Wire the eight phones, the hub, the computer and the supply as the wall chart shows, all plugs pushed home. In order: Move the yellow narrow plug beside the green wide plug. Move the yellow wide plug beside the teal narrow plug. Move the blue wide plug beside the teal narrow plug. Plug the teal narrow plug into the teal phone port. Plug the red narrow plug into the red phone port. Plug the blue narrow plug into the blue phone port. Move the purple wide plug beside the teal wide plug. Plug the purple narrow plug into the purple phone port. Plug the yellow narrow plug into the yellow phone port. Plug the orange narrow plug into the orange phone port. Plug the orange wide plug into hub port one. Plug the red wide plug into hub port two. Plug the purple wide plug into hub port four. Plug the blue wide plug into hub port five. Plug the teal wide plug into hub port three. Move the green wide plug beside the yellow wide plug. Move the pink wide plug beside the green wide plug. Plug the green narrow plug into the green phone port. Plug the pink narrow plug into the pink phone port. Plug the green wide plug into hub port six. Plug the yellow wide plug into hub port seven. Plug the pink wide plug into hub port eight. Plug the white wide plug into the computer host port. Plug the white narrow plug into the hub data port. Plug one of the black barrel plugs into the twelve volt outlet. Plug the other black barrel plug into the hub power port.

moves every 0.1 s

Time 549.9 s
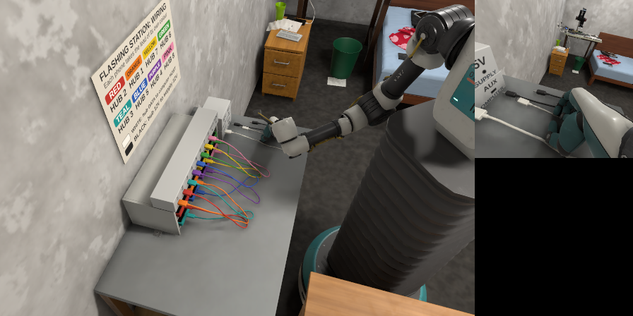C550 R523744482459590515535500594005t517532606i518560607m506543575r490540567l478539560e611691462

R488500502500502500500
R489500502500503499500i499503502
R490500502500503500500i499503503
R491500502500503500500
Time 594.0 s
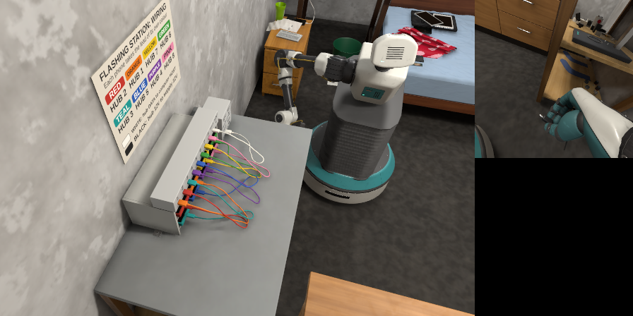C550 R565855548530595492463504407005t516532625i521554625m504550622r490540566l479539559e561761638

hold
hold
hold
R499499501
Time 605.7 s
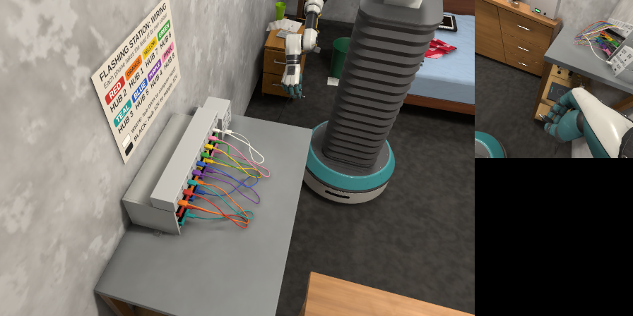C550 R565748548529595492463504407005t517532625i522554625m504550622r490540566l479539559e589678645

hold
hold
hold
hold
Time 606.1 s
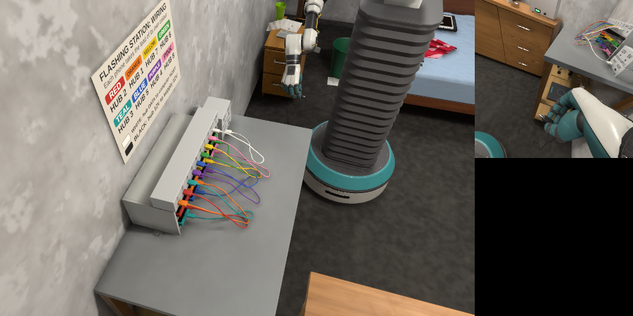C550 R565748548529595492463504407005t517532625i522554625m504550622r490540566l479539559e589678645

hold
hold
hold
hold
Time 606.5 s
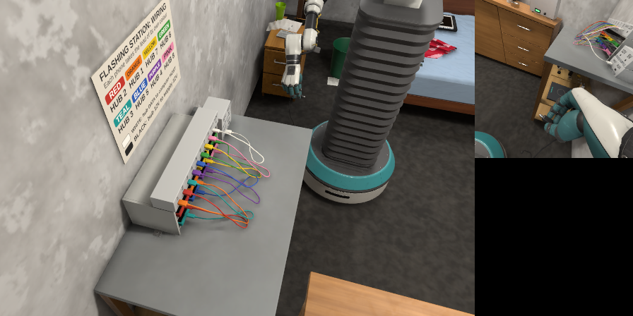C550 R565748548529595492463504407005t517532625i522554625m504550622r490540566l479539559e589678645

hold
hold
hold
hold
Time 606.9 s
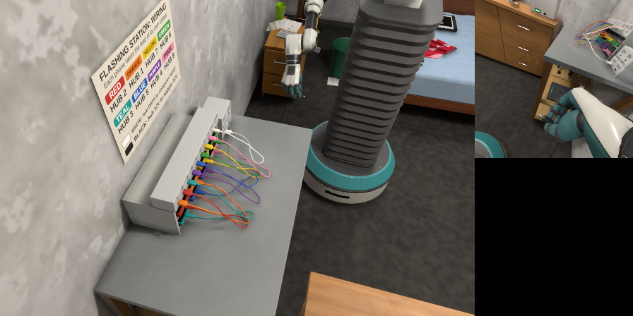C550 R565748548529595492463504407005t517532625i522554625m504550622r490540566l479539559e589678645

hold
hold
hold
hold
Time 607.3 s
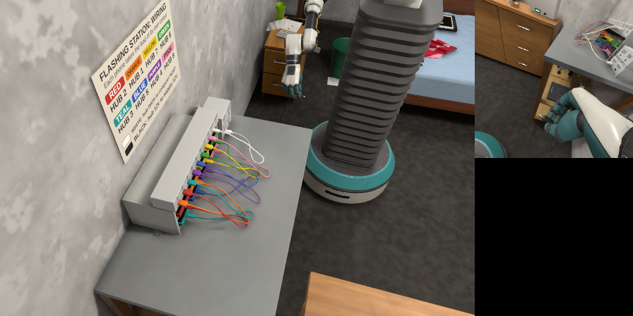C550 R565748548529595492463504407005t517532625i522554625m504550622r490540566l479539559e589678645

hold
hold
hold
hold
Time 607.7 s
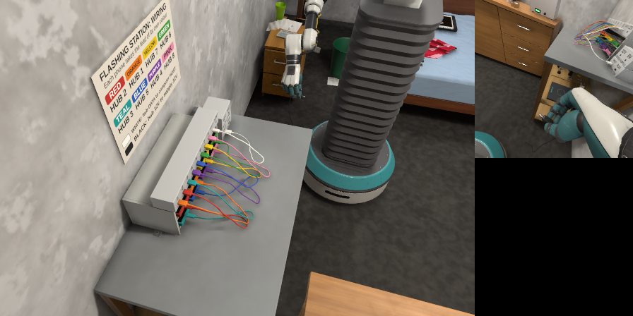C550 R565748548529595492463504407005t517532625i522554625m504550622r490540566l479539559e589678645

hold
hold
hold
hold
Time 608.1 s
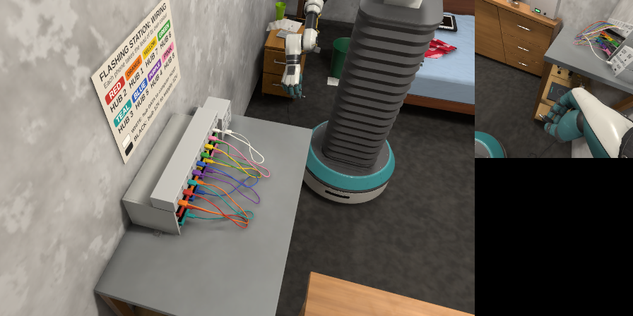C550 R565748548529595492463504407005t517532625i522554625m504550622r490540566l479539559e589678645

hold
hold
hold
hold
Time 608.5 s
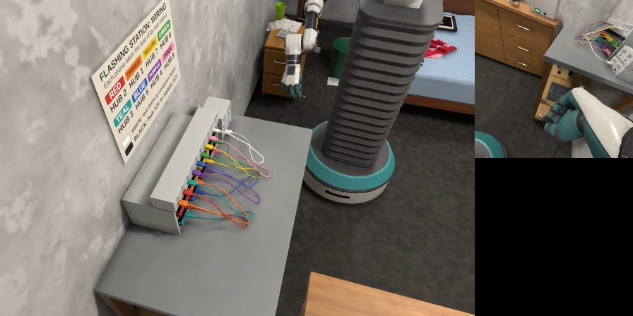C550 R565748548529595492463504407005t517532625i522554625m504550622r490540566l479539559e589678645

hold
hold
hold
hold
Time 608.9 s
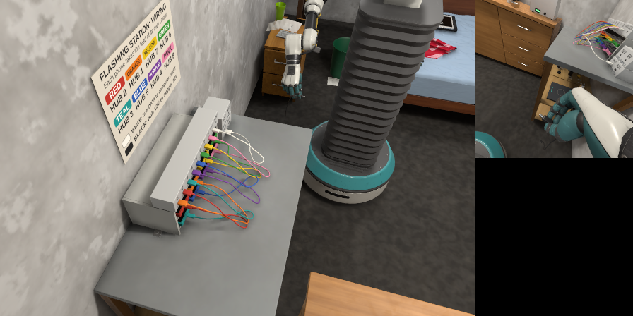C550 R565748548529595492463504407005t517532625i522554625m504550622r490540566l479539559e589678645

hold
hold
hold
hold
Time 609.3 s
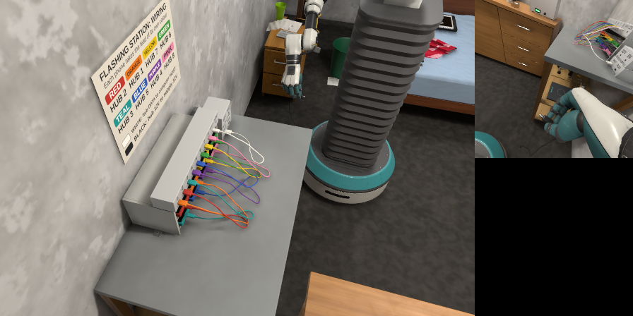C550 R565748548529595492463504407005t517532625i522554625m504550622r490540566l479539559e589678645

hold
hold
hold
hold
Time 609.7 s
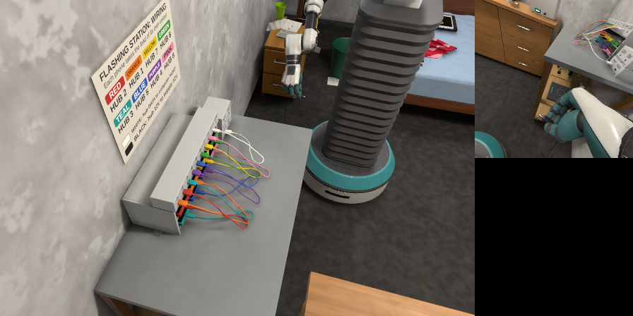C550 R565748548529595492463504407005t517532625i522554625m504550622r490540566l479539559e589678645

hold
hold
hold
hold
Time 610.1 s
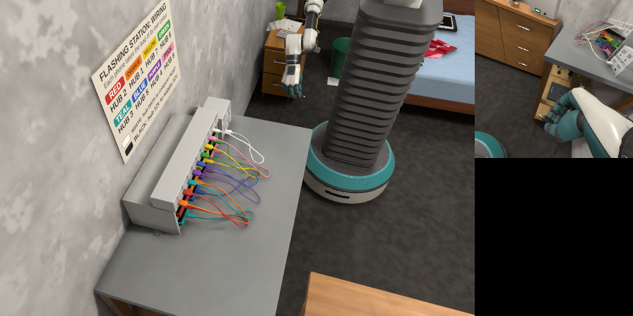C550 R565748548529595492463504407005t517532625i522554625m504550622r490540566l479539559e589678645

hold
hold
hold
hold
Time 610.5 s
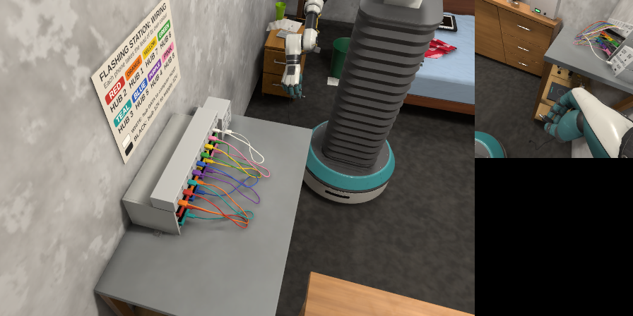C550 R565748548529595492463504407005t517532625i522554625m504550622r490540566l479539559e589678645

hold
hold
hold
hold
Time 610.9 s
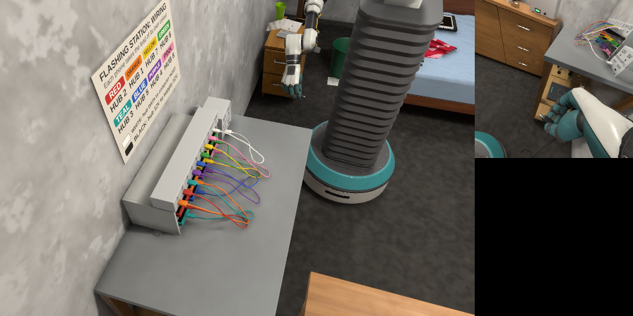C550 R565748548529595492463504407005t517532625i522554625m504550622r490540566l479539559e589678645

hold
hold
hold
B500503496
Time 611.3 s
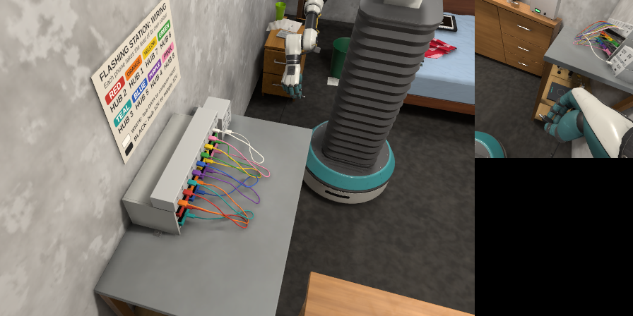C550 R565748548529595492463504407005t517532625i522554625m504550622r490540566l479539559e589678645

B499511485
B497521469
B496532454
B496541443
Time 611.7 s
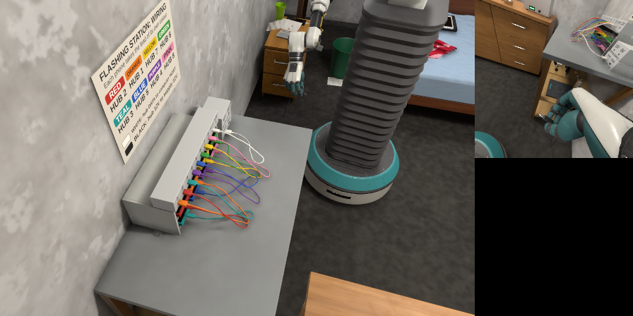C550 R569748555529595490455504411005t517532625i522554625m504550622r490540566l479539559e603678650

B496546435
B496547433
B496547433
B496543439
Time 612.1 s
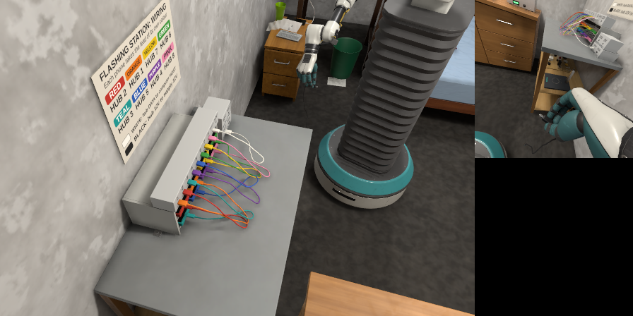C550 R582748567526595485440504420005t517532625i522554625m504550622r490540566l479539559e634678655

B496536448
B497526462
B498516477
hold
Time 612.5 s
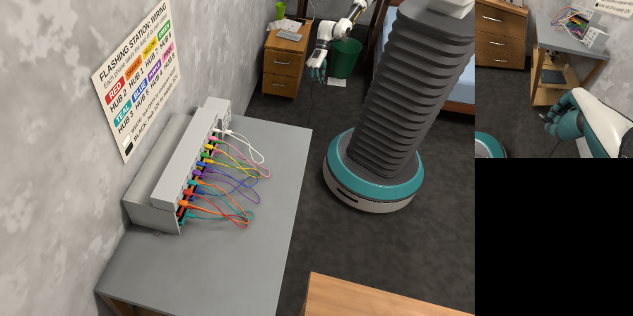C550 R593748575524595481429504430005t517532625i522554625m504550622r490540566l479539559e653678655

hold
hold
hold
hold
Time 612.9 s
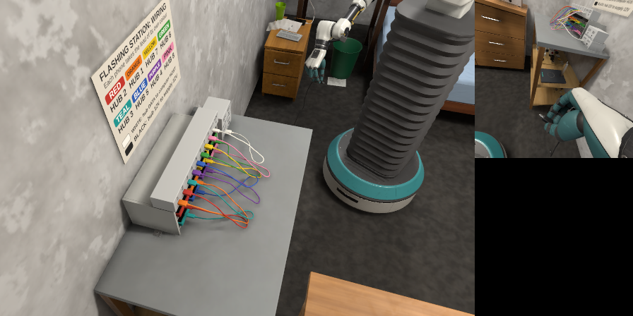C550 R592748576524595481429504430005t517532625i522554625m504550622r490540566l479539559e653678655

hold
hold
hold
hold
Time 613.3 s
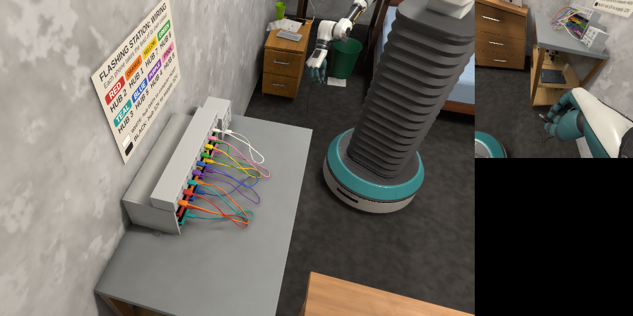C550 R593748576524595481429504430005t517532625i522554625m504550622r490540566l479539559e654678655

R500499499
hold
hold
hold
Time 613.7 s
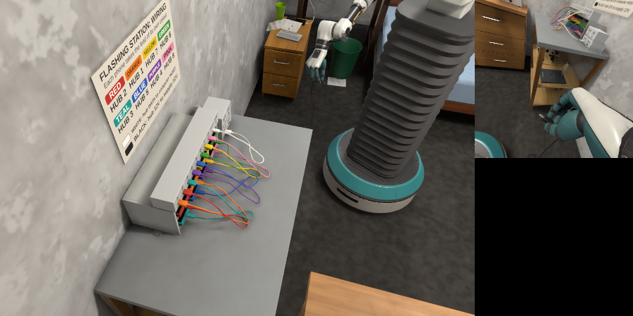C550 R592748576524595481429504430005t517532625i522554625m504550622r490540566l479539559e654678655

R498497496
R496494494500501501500
R492490489500502501500
R489486485499503501500
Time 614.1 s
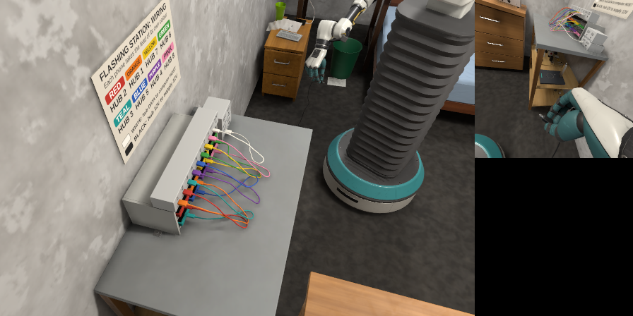C550 R591746574523595481428503431005t517532625i522554625m504550622r490540566l479539559e653679654

R485482481498504502500
R482477478498506502500
R478472475498507503500
R475467472497508503500
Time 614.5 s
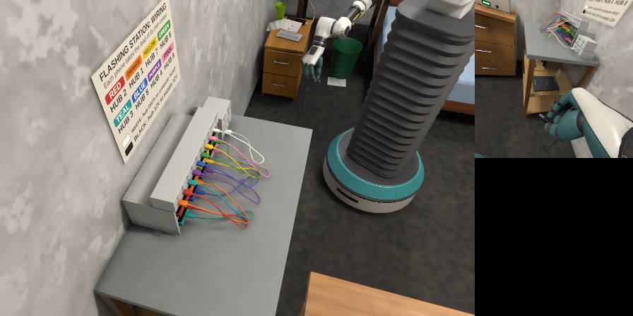C550 R583737565518595476422499437005t517532625i522554625m504550622r490540566l479539559e650682647

R475463472497509503500
R474459472496510504500
R474457474496511504500
R475455475495511504500
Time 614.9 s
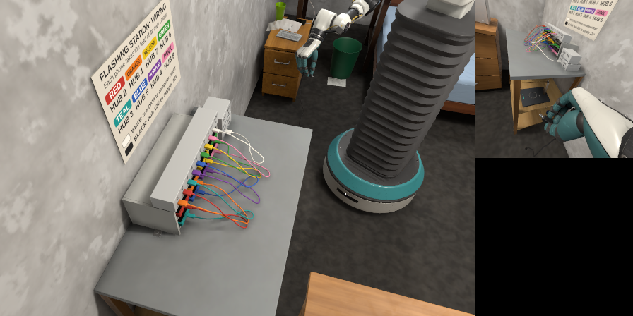C550 R571721553510594468414492449005t517532625i522554625m504550622r490540566l479539559e645685637

R476453477494512503500
R477452479494512503500
R478450481493513504500
R480449483492513504500
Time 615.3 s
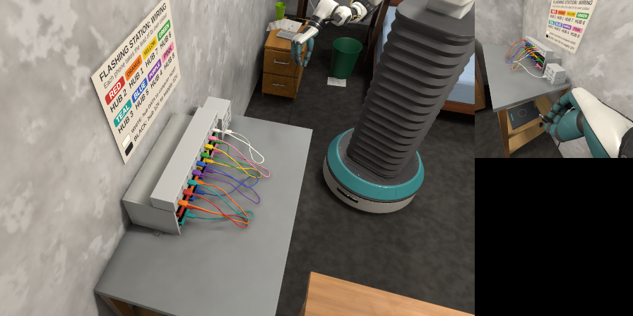C550 R561701544499591459407483466005t517532625i522554625m504550622r490540566l479539559e639687626

R482448486492513503500
R483446488491514503500
R484446490490514503500
R486446492489514503500
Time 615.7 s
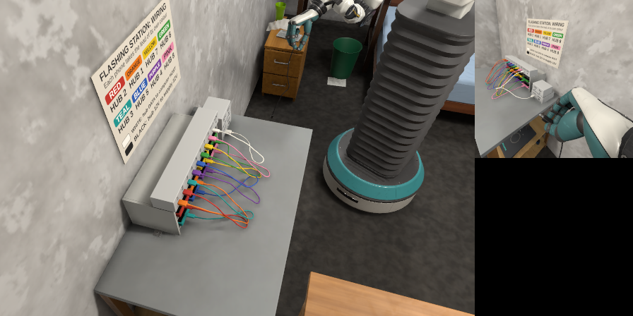C550 R552679539486585449404476488005t517532625i522554625m504550622r490540566l479539559e633686615

R488444495488515503500
R490444498488515503500
R492444500487515502500
R494443502486515502500
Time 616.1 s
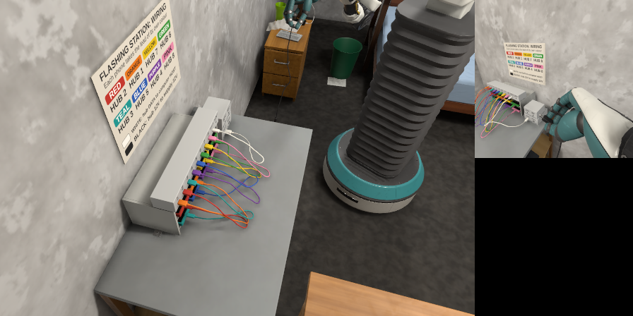C550 R547655538471573439405473513005t517532625i522554625m504550622r490540566l479539559e627683603

R496444505485515502500
R498445507484514502500
R500446509484514502500
R502446511483514502500
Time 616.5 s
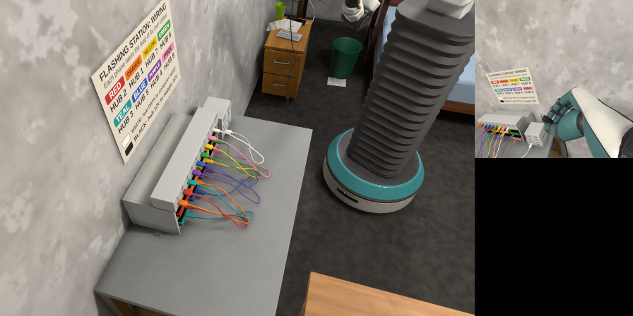C550 R544632540455557432411477539005t517532625i522554625m504550622r490540566l479539559e621678592

R504450513483514502500
R506454514483513501500
R506461513485511501500
R506467512487509501500
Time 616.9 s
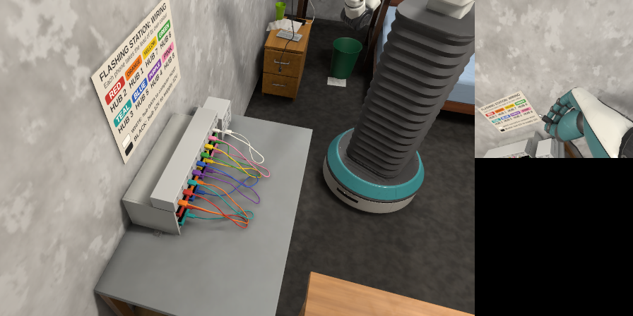C550 R545612546441539429420488559005t517532625i522554625m504550622r490540566l479539559e617672582

R506474510489507501500
R506479508491505501500
R505486505494503501500
R504491503496502500500
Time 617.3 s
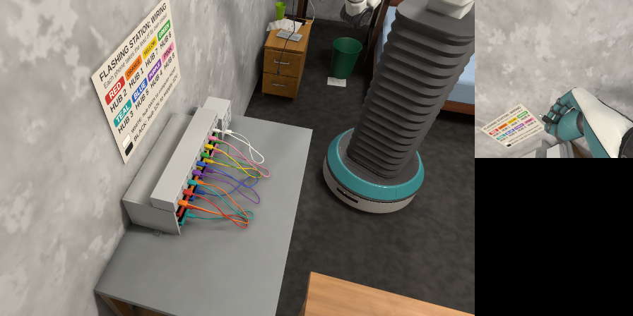C550 R547603550435529430426495567005t517532625i522554625m504550622r490540566l479539559e615668578

R503495502
hold
hold
hold
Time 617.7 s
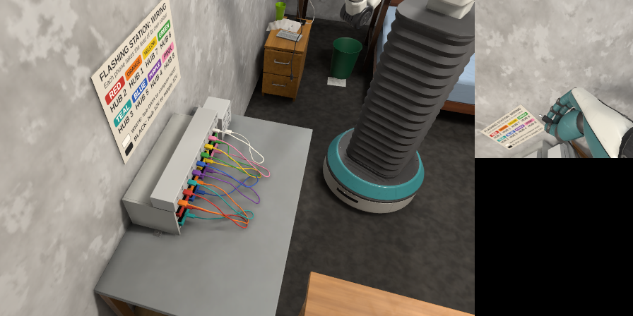C550 R547603550435528430426497567005t517532625i522554625m504550622r490540566l479539559e615668577

hold
R502498499
R503498499
R504498499
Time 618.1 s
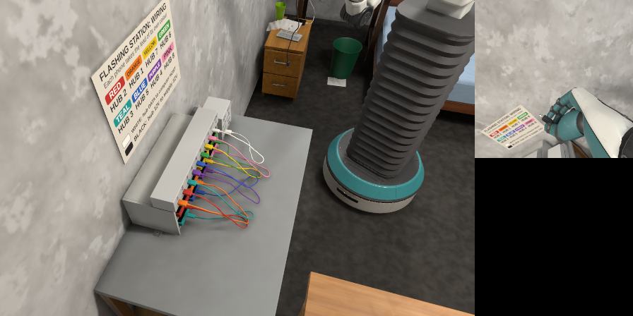C550 R547603550435528430426496567005t517532625i522554625m504550622r490540566l479539559e615668577

hold
hold
hold
hold
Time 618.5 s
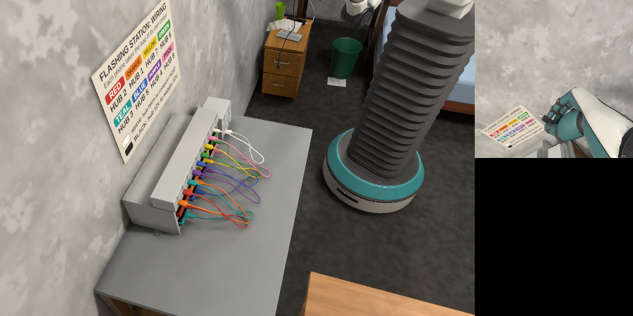C550 R547603550435528430426496567005t517532625i522554625m504550622r490540566l479539559e615668576

hold
hold
hold
hold
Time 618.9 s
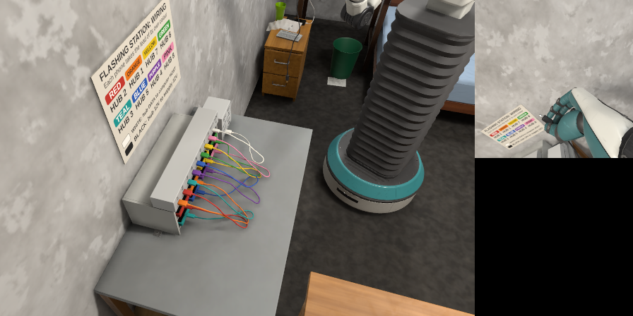C550 R547603550435528430426496567005t517532625i522554625m504550622r490540566l479539559e615668576

hold
hold
hold
hold
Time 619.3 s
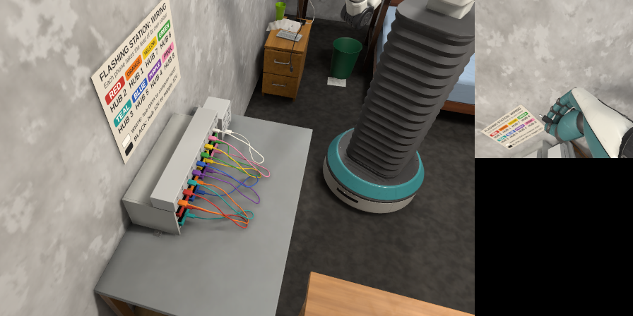C550 R547603550435528430426496567005t517532625i522554625m504550622r490540566l479539559e615668576

hold
hold
hold
hold
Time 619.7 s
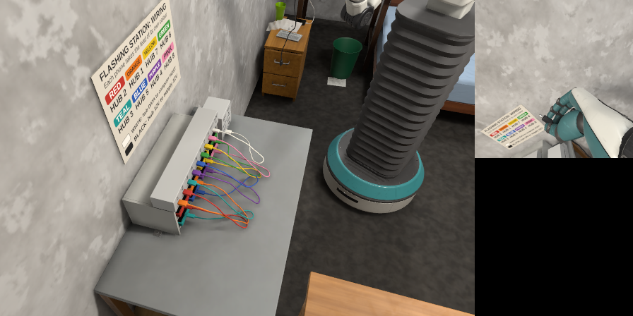C550 R547603550435528430426496567005t517532625i522554625m504550622r490540566l479539559e615668576

hold
hold
hold
hold
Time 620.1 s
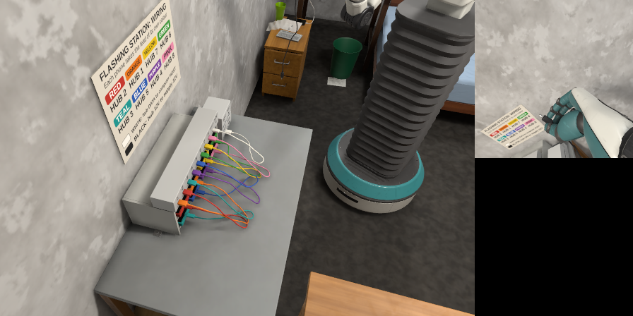C550 R547603550435528430426496567005t517532625i522554625m504550622r490540566l479539559e615668576

hold
hold
hold
hold
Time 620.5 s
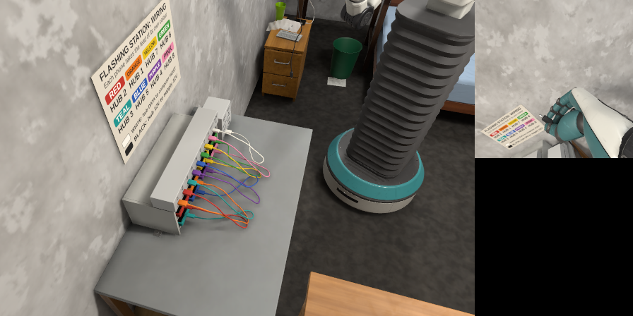C550 R547603550435528430426496567005t517532625i522554625m504550622r490540566l479539559e615668576

hold
hold
hold
hold
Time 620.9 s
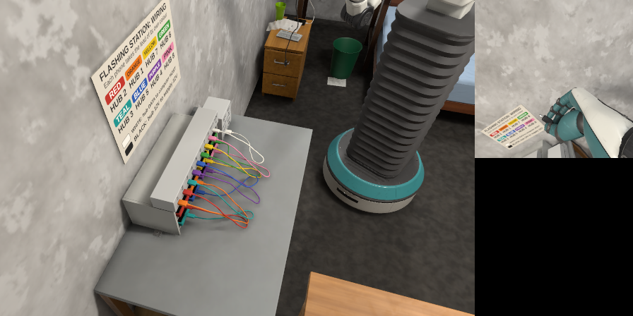C550 R547603550435528430426496567005t517532625i522554625m504550622r490540566l479539559e615668576

hold
hold
hold
hold
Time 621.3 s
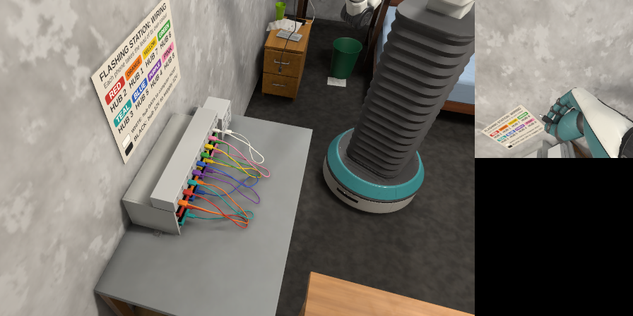C550 R547603550435528430426496567005t517532625i522554625m504550622r490540566l479539559e615668576

hold
hold
hold
hold
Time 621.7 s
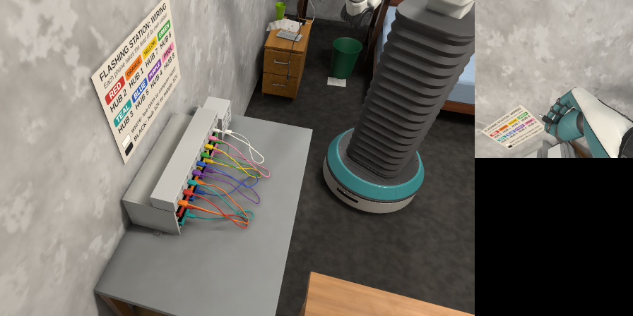C550 R547603550435528430426496567005t517532625i522554625m504550622r490540566l479539559e615668576

hold
hold
hold
hold
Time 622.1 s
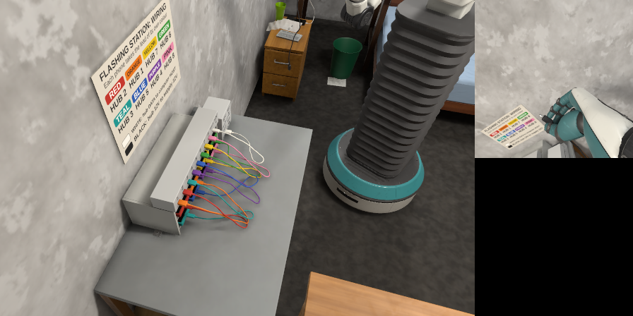C550 R547603550435528430426496567005t517532625i522554625m504550622r490540566l479539559e615668576

hold
hold
hold
hold
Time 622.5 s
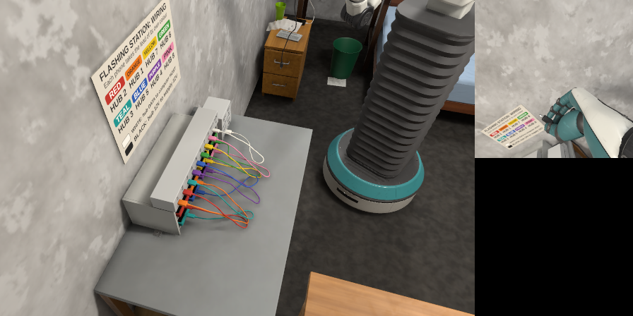C550 R547603550435528430426496567005t517532625i522554625m504550622r490540566l479539559e615668576

hold
hold
hold
hold
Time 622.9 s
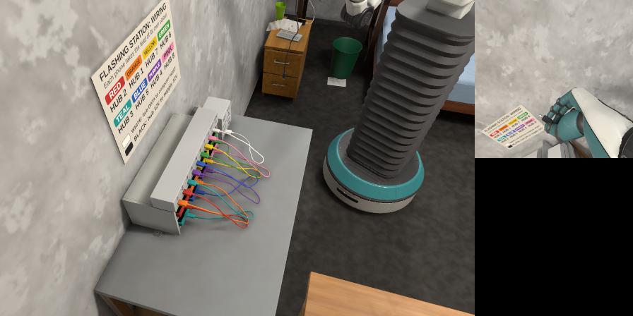C550 R547603550435528430426496567005t517532625i522554625m504550622r490540566l479539559e615668576

hold
B502501501
B507503502
B512506504
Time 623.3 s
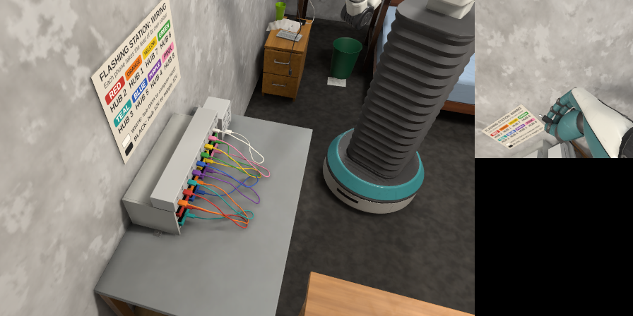C550 R547602549435528429426497567005t517532625i522554625m504550622r490540566l479539559e615668575

B517508505
B522510507
R500499496 B527513509
B531515510
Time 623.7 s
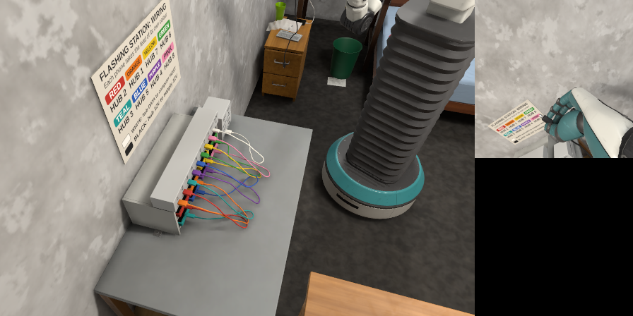C550 R545602535436528428424496565005t517532625i522554625m504550622r490540566l479539559e612668563

B535517511
B539519512
B542520513
B544521514
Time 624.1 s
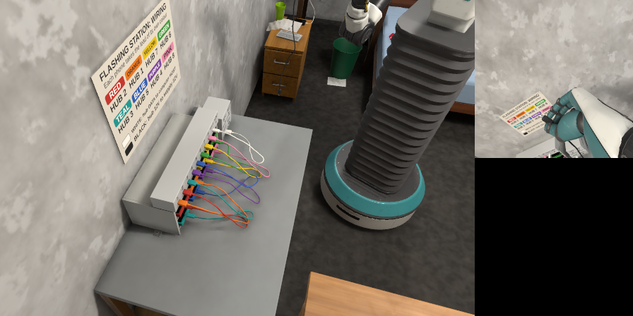C550 R542602515439528426422496563005t517532625i522554625m504550622r490540566l479539559e608668542

B545522515
B547523515
B548523515
B549523515
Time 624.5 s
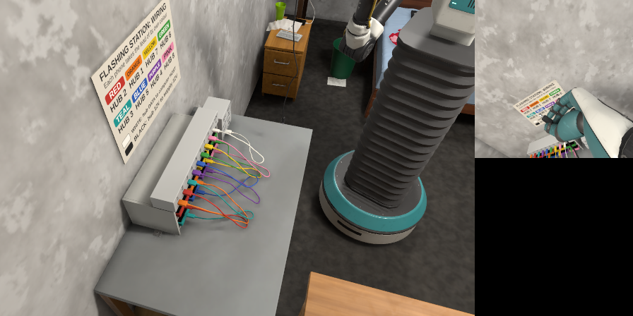C550 R537603483443528423419496559005t517532625i522554625m504550621r490540566l479539559e603668516

B549523516
B547523515
B546523515
B545522514
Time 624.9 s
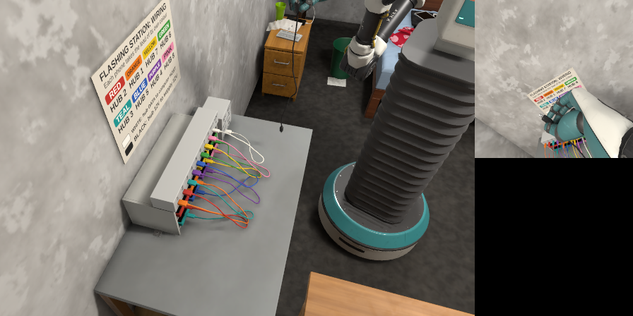C550 R535603453446528421417496555005t517533625i522555625m504550621r490540566l479539559e599668489

B542520513
B539518512
B535517512
B532515510
